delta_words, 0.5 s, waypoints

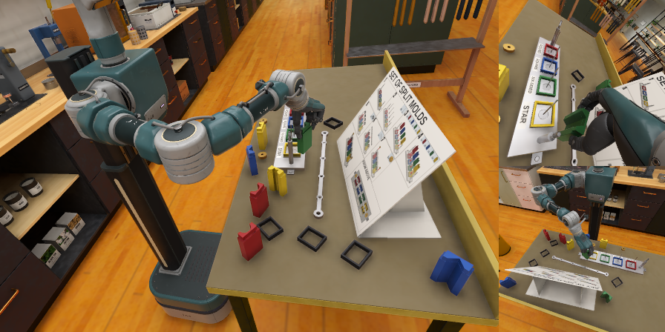R 104 498 768, 0 100 0, 63 0 77, 49, tips 15 14 125, 23 78 125, 6 78 125, -11 43 56, -22 42 51. Base. Camera 1481, -9 62 78, 99 14 0

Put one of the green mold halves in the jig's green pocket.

R right 3 down 2 away 121 ccw 23 close 15t500523495i499487498m500489497r500500500l501500500
